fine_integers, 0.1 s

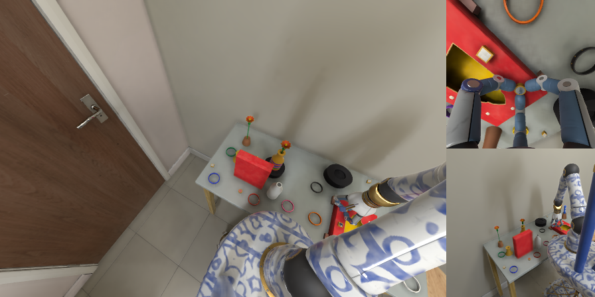R 398 -186 39, 0 0 -100, 97 24 0, 18, tips 0 -18 132, 15 8 132, -15 8 132. Base. Camera 2 185 767, 49 27 -83, 48 -88 0
39817,-18650,3907,-19324,-24759,-50,1812,0,-1764,13213,1452,811,13216,-1507,770,13210,0,0,0

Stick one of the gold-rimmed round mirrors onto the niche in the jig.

39821,-18650,3884,-19324,-24759,-51,2322,0,-1994,13225,1752,911,13216,-1807,870,13210,-6,-11,-1
